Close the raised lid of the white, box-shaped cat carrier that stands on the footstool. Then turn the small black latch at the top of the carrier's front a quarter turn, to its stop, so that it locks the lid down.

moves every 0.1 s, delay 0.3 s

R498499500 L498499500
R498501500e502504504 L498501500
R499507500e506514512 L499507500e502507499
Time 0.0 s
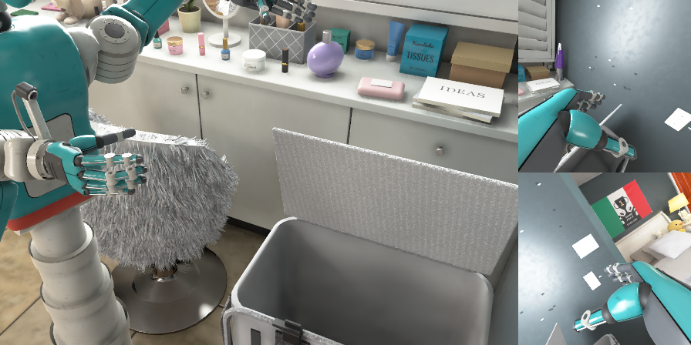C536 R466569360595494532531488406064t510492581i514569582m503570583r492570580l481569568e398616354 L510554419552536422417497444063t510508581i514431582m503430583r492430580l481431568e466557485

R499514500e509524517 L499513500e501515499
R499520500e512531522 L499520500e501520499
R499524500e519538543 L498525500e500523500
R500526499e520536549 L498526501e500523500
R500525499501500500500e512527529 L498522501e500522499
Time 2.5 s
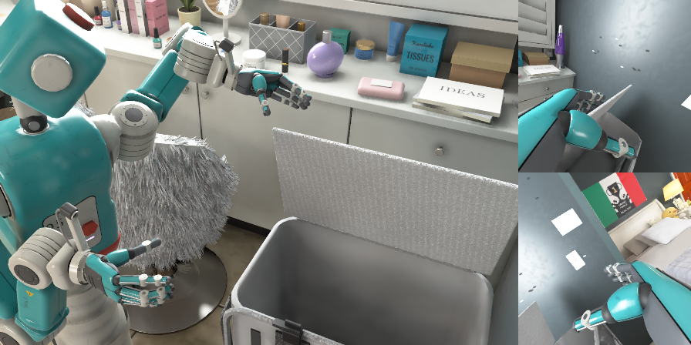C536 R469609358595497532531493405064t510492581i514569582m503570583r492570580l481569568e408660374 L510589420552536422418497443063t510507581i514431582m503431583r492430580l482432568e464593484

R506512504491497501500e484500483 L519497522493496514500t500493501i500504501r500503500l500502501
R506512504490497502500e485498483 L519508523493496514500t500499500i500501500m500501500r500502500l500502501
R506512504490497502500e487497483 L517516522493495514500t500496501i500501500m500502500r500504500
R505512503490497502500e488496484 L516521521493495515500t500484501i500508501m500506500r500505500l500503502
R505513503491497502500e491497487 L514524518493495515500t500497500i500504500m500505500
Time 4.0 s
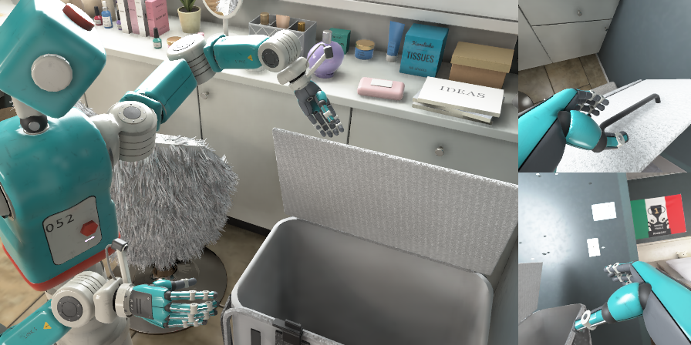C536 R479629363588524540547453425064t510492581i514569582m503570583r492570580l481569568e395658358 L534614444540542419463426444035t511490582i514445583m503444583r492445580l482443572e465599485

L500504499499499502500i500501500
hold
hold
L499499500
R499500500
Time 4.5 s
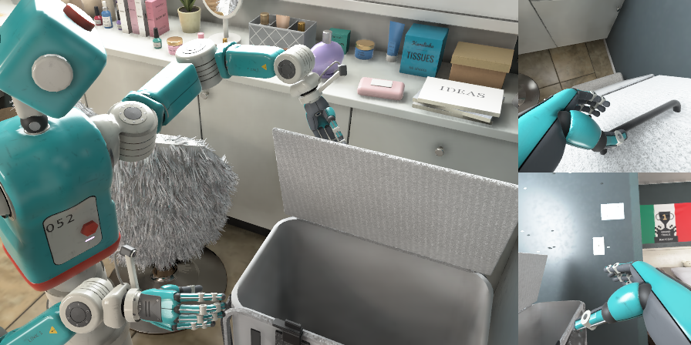C536 R481632364587528541549448430064t510492581i514569582m503570583r492570580l481569568e395657357 L537622445539542418474419447035t510491582i514447583m503446583r492446580l482445572e469600484

L499500499t500498500i500501500m500501500r500502500l500501500
L498502495t500492499i500504500m500502500
L497505489t500499500i500502500r500504500l500504500
L498508484499500500500t500490498i500506499m500504499
L498510482t500496500i500505500m500505500r500505500l500505500
L498509484i500505500m500505500r500505500l500505500
L498506489t500498501i500504501m500504501r500505500l500505500
L499502495t500497500i500505500m500505500r500505500l500505500
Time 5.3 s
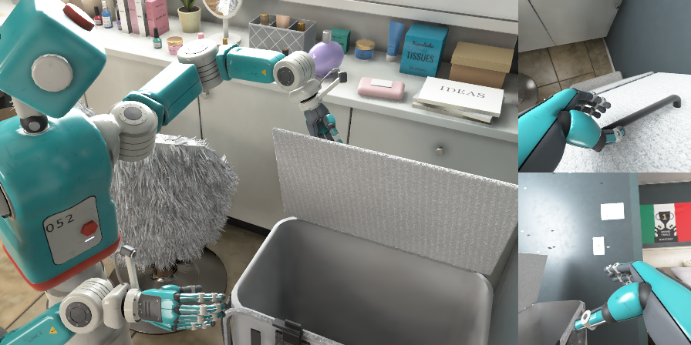C536 R481632364587528541549448430064t510492581i514569582m503570583r492570580l481569568e395657357 L536624440539541418474419447027t510487582i514450583m503448583r492449580l482448572e470601483

L499500499t500496500i500505500m500505500r500505500l500505500
Lt500496500i500507500m500506500r500505500l500505500
Lt500496500i500506500m500505500r500505500l500505500
Lt499496500i500506500m500505500r500505500l500505500
L498499500t499500500i500501499m500505500r500505500l500505500
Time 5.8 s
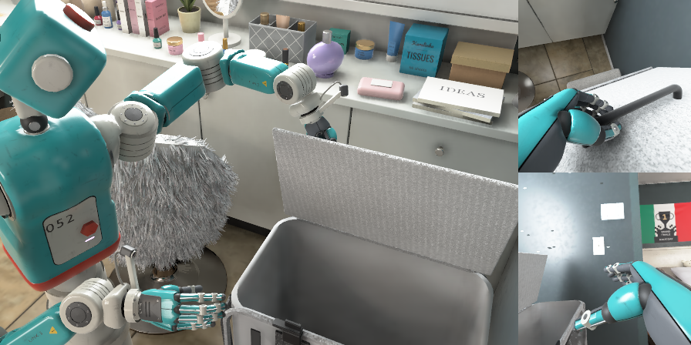C536 R481632364587528541549448430064t510492581i514569582m503570583r492570580l481569568e395657357 L536627436539541418474419447013t510480582i514458583m503456583r492457580l482455572e472601482

L498498500m500505500r500505500l500505500
L498498500m500505500r500505500l500505500
Lt501491498i500508498m500501499r500505500l500505500
Lt502484494i499512496m500502497
Lm500502498
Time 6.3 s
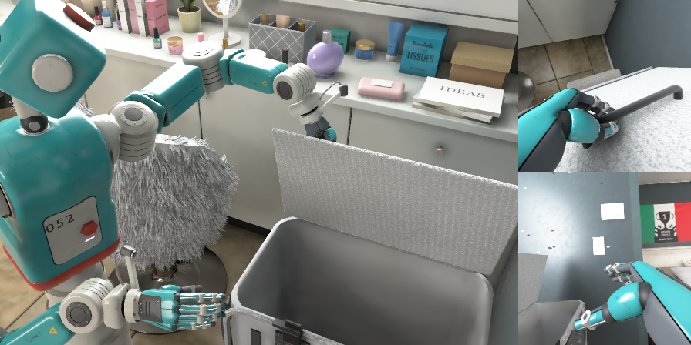C536 R481632364587528541549448430064t510492581i514569582m503570583r492570580l481569568e395657357 L536627436539541418474419447007t510479583i514460584m503464583r492464580l481463572e472601482

Lt502484493i499514495m500504498
Rt506503501i500503499m500501500 Lm500503499
Rt526519500i501508496m500508499r500503499
Rt539540490i502518489m500518495r499510496l498503498 Li498515494m500501499
Rt533556477i503522484m500524490r498516493l495508494
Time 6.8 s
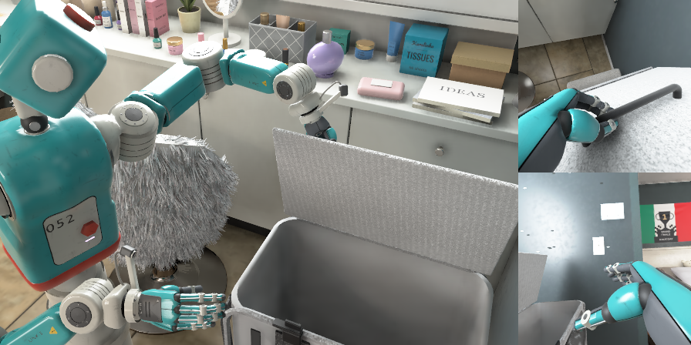C536 R481632364587528541549448430064t510492581i514569582m503570583r492570580l481569568e395657357 L536627435539541418474419447002t510475582i514460584m503466582r492469580l482468572e472601482

Rt506560468i503518486m500521489r497518490l493511490
Rt489543475m500514489r498516488l494509492
Rt488521487i501503497l496507493 Lm500501500l498501500
Rt491506498i499497503m500502498
Rt496495505i495480515m500480511r500493505l499501499
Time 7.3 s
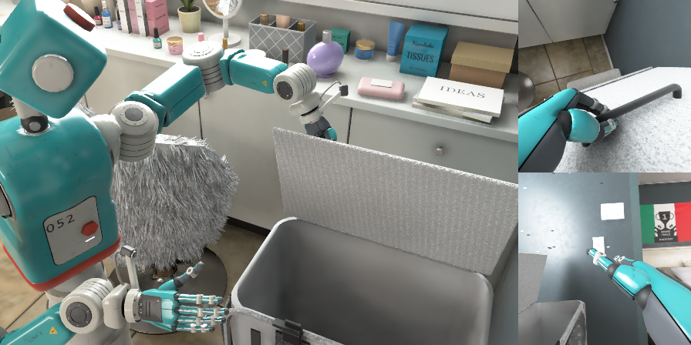C536 R481632364587528541549448430030t551554557i517592567m502597573r489588572l476576562e395657357 L536627435539541417474419447001t510475581i510461583m502466581r492469580l482468572e472601482

Rt493485508i493458519m500447508r502461514l502481511 Lt502485494m501500500l497501500
Rt488476507i496447513m501435488r504437497l508455507
Rt480470500i499457503m502451468r504442475l511447486 Lt501485494i502514494l495500500
Rt482475495i500475498m502478470r501467468l508464472
Rt488484496m501495485r500491478l505486476
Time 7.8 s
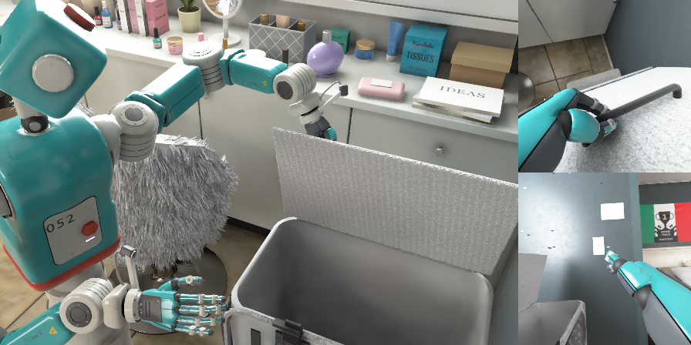C536 R481632364587528541549448430000t535558557i511567583m502564583r490573578l475571565e395657357 L536627436539541417474419447001t510475582i511461583m503466582r492469580l482468572e472601482

Rt495494498i500497499r501499493l502499489
Rt497498499i500499500m500500498r500500496 Li502515494l494501500
R500502501498499501500t498499499i500499500m500500499r500500497l500501498 L494500494501500499500t502483492i502517493m500502500
R503507502495498501500i500499500 L490502485503500498500t502481490i500518492m500502499l493501500
R506513504490497502500 L486507474506500497500t502478488i496517492m500504497
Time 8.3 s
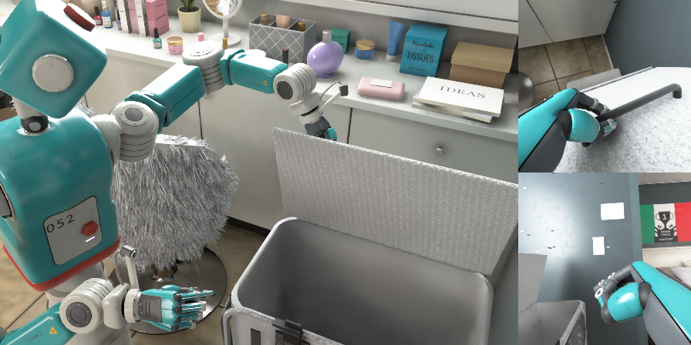C536 R481632364587528541549448430000t516531554i511533582m504529550r493526546l485525541e395657357 L536627435539541417474419447001t509475582i511461583m503465582r492469580l482467572e472601482

R508517505486496502500 L482512465508499496500t501482492i497514494m500502498r500501500l492501499
R510519506484495502500 L481518462509499495500t502480490i498515493l492502499
R511520507484495503500 L481523463509500495500t504478488i500517492m500502499r500502499
R511521507484495503500 L481527466509500495500t506475486i501519490m500503498l492502499
R511520506484495503500 L483531468509500495500i498517492r499500500l490502499
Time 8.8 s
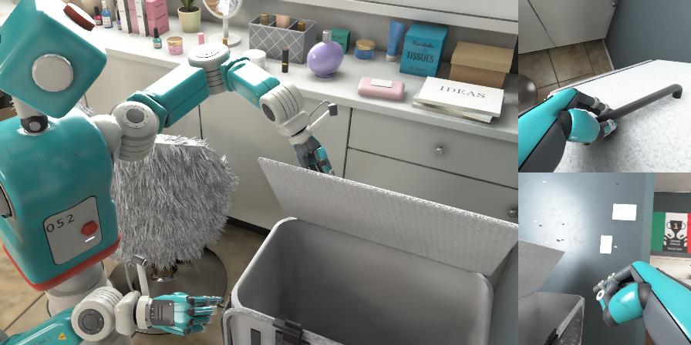C536 R485638366584538540554439442000t514530553i511532582m504529549r493526544l485526539e395656355 L530632423541548422471426439001t508476582i511462583m503467581r492468581l482465572e475601480

R510520506484495503500 L485534472509500496500l489501500
R510520507484495503500 L486537476509499496500i499517491m500502499r500498501l488500500
R511520507484495503500 L488536481509499496500
R511520507484495503500 L491534486508500496500t508475486i499518491r501500500l486501499e509524477
R510520508484495502500 L493529490506500497500e506518481
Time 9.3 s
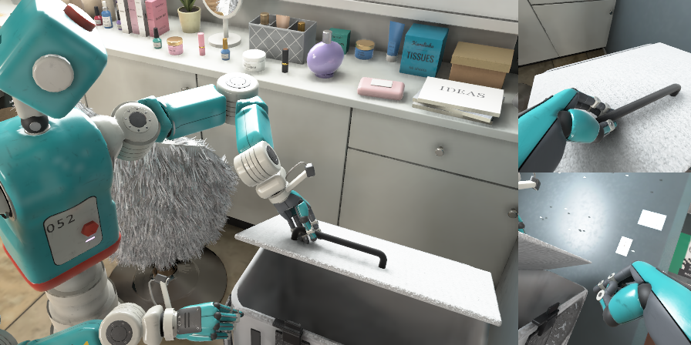C536 R491650369578554533563429468000t514530553i511532582m504529549r493526544l485526539e400653353 L522648407545557431465441428001t507475581i513462583m503467581r491470580l484464572e487612468

R510520509484496502500 L494524493504500497500i499517492m500502500r500501500l484500499
R510519509484496503500 L495521496504499498500t509475486l483499500
R510519510484495503500 L497518498503499499500
R508516509487495502500 L497513499i498517492l482498500
R506512507490497502500 L497509500t510474485
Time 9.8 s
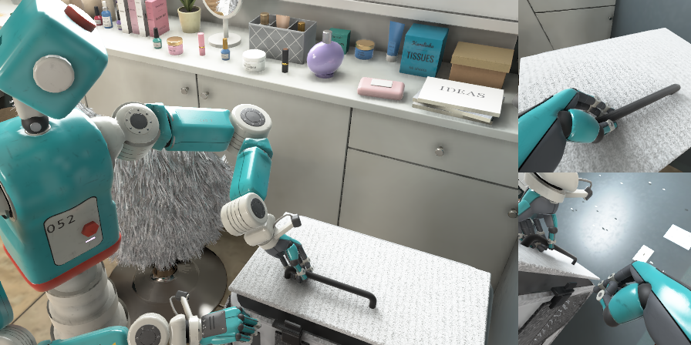C536 R498662373572566522568427495000t514530553i511532582m504529549r493526544l485526539e407651353 L519665401549562439461453421001t507476582i514462583m502467581r492468581l485462571e492623457

R503507504494499501500 L498505500500499500500
Lt510473485i498515493
Lt510474485m501503498
hold
Lt510474485i499516492
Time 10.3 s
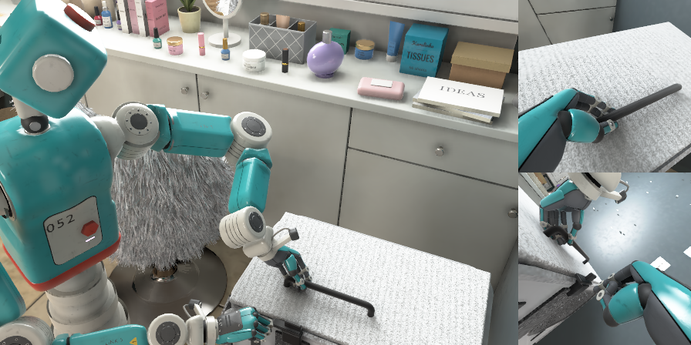C536 R502669376569572512571430513000t514530553i511532582m504529549r493526544l485526539e414650356 L519669400549564441461455419001t508476582i515463583m502468581r492470580l486462572e492626455

Lm500502498
Lt510473484
R498498500 L498503500498499499500t510473484i498514493
Lm500501499
Lt510473484
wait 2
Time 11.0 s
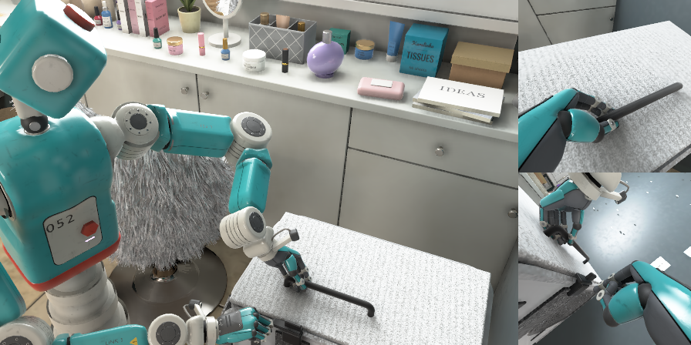C536 R502669376568572513571430512000t514530553i511532582m504529549r493526544l485526539e414650356 L519669400549564441461456420000t509476582i515463583m503469580r493471580l487462571e492627455

R502503502500499500500 L498504500t511473484i497513494
R506507504 L498506500
R507506507 Lt504473485i497516492m500502499l494504501
R506503511
R504501512
R502499511 Lr499495502
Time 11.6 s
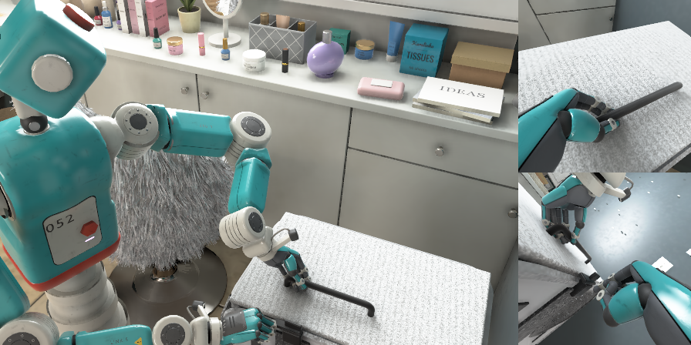C536 R503671377568572513571430513000t514530553i511532582m504529549r493526544l485526539e415650358 L519669400549564441460455420000t511477582i514464583m503469580r493474578l488462571e492627455

R503499513 Ll492503500
R505499513
R507499512i499504501 Lr499495503
R508499511i499505502 L499504500l492502501
R509499509
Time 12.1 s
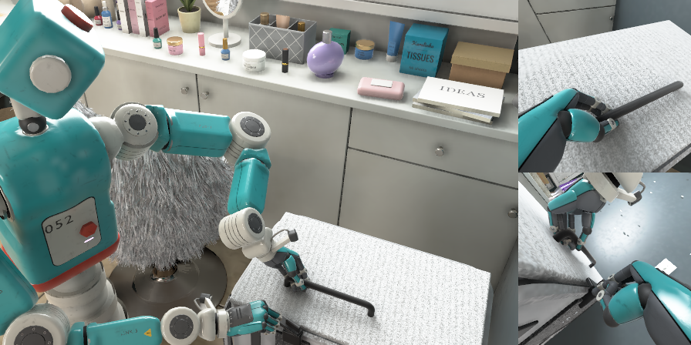C536 R506671382568572513571431513000t514529553i512527580m504529549r493526544l485526539e418651362 L519670400549564440461455420000t510476582i514465583m503470579r494478575l490463571e492627455

R510499506i498510504
R511499505
R513500506i497516508 Ll491502501
R511500505t500501500
R509500504i496524514
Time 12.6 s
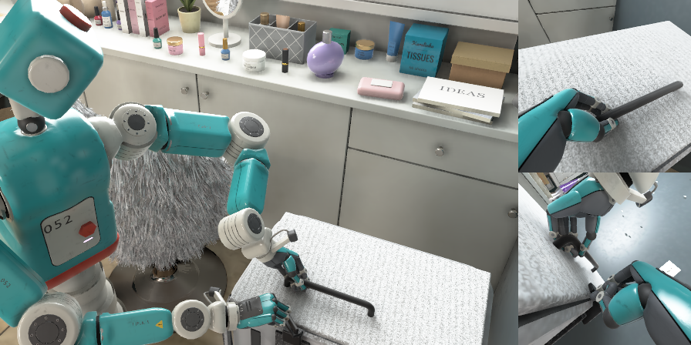C536 R510671385568572513571431513000t514528553i514518574m504529549r493526544l485526539e422649366 L519670400549564441461455420000t510475582i514465583m503470579r494478575l490463571e492627455

Ri496527514 Lt503475486
Ri495529514 Ll491502501
Ri495527509 Lt504475485
R502500501i495525507
Ri495526506
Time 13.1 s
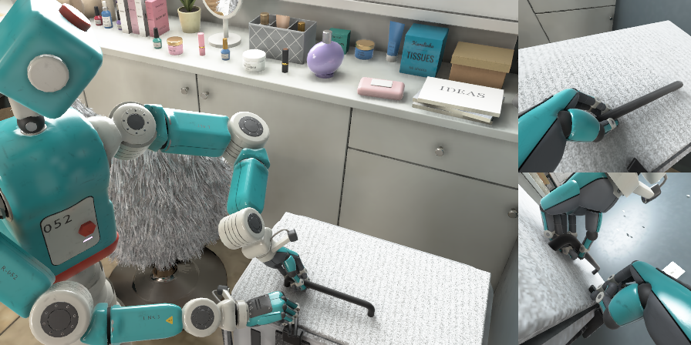C536 R513671386568572514571431513000t514528553i513521577m504529549r493526544l485526539e426647369 L519670400549563440460455420000t510475582i514465582m503470579r494478575l490463571e492627455

hold
hold
R503499499i495525505
R504498498i495526505
R505499497i495528505
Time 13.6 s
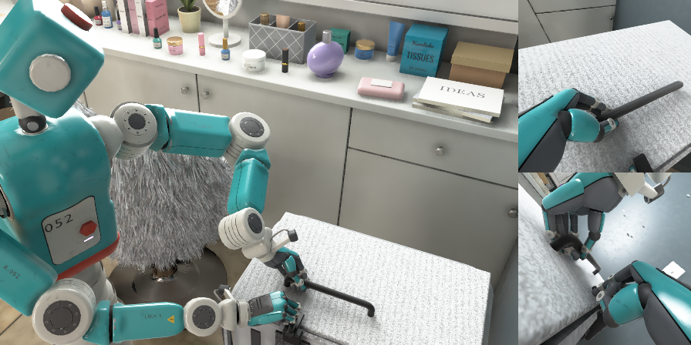C536 R513672386568572513571431513000t514529553i512526580m504529549r493526544l485526539e427647370 L519670400549564440461455420000t510475582i514465582m503470579r494478575l490463571e492627455

R505499497
Ri495528506
Ri494532506 Ll490501501
Ri494533506
Ri494534506
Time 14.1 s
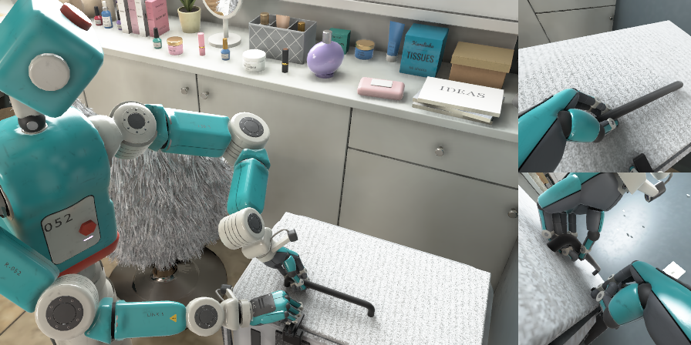C536 R514671386568572513571430513000t514528553i513522578m504529549r493526544l485526539e428646371 L519670400549563440460455420000t510475581i514465582m503470579r494478575l490463571e492627455

R502499497i494535506 Lt503480490i499511495r499496503l493501501
R500498497 L499502500t501493498i500504499r500499501l498500501
R496496498 L499500500t500501500i500499500m500499500r500499500l500499500
R491491499i494531506 L499498501t500503500i500497500m500496500r499497500l501498500
R487486500i494530504 L498495502t500504500i500495500m500494501r499494501l501494500
R484484500i498513501e490498478 L497490504t501516499i500483499m500480502r498477506l498483501
R483484499i501491499 L495484507t501520499i500479498m500478502r498469507l498478500
R485484497i502485498 L492478510t500513500i500483499m499476501r499474504l498485500
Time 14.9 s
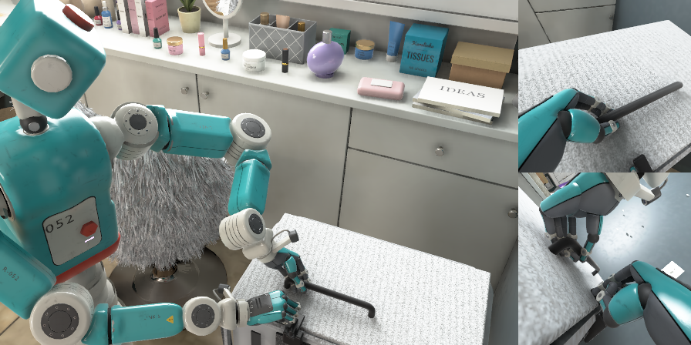C536 R513670386568572513571431513000t514529553i511536583m504529549r493526544l485526539e425647368 L519670400549563440461455420002t509478582i514463583m503469579r495479574l487464571e492627455

R486484496i502488498 L490474512t500505500i500493500m499489501r500479499l499492499
R487484495i501493498 L486474513i500500501m499497501r500491499l499498500
R488485495i500497499 L483477512r500496500
R491487496 L485482510m500502500
R493490497 L488488507
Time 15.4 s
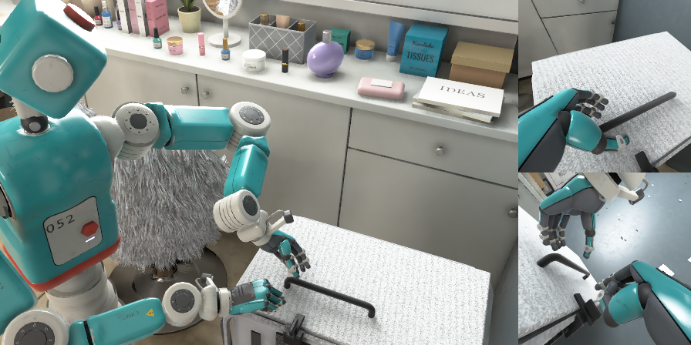C536 R506662385568572513571430513000t514529553i511535583m504529549r493526544l485526539e420646357 L516661403550563440461454420044t510496582i514442582m503442582r492447580l483443572e491622459

R496495498 L493494504
hold
hold
hold
L498499500
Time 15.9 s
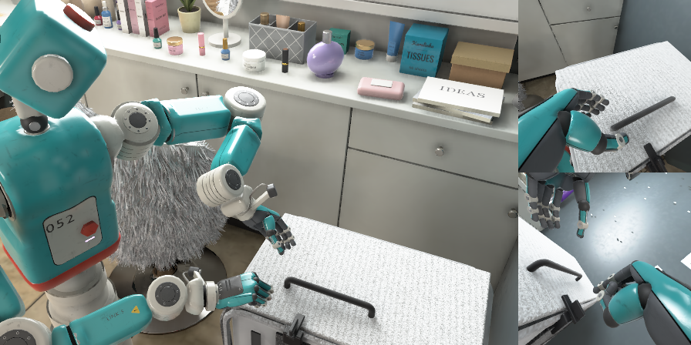C536 R502656383568572513571430513000t514529553i512531582m504529549r493526544l485526539e417643352 L510653408550563440461454420041t510495582i514444583m502444583r492443580l482442572e490617464

hold
hold
hold
hold
hold
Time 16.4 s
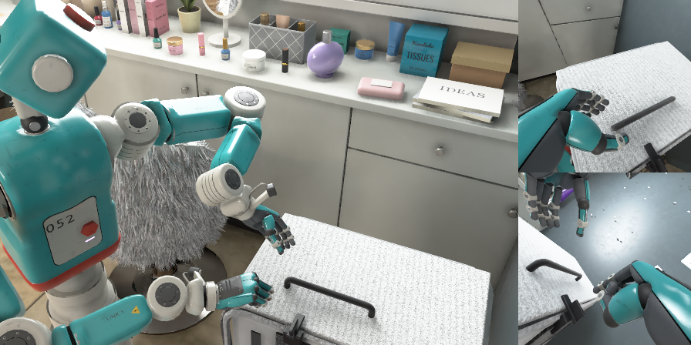C536 R502656383568572513571430513000t514529553i512531582m504529549r493526544l485526539e417643352 L510653408550563440461454420041t510495582i514444583m502444583r492443580l482442572e490617464

hold
hold
hold
hold
hold
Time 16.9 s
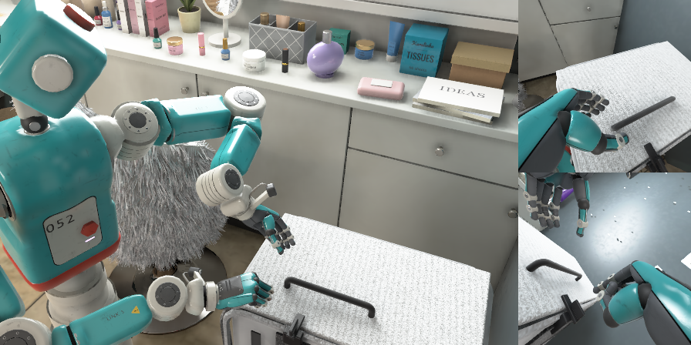C536 R502656383568572513571430513000t514529553i512531582m504529549r493526544l485526539e417643352 L510653408550563440461454420041t510495582i514444583m502444583r492443580l482442572e490617464

done
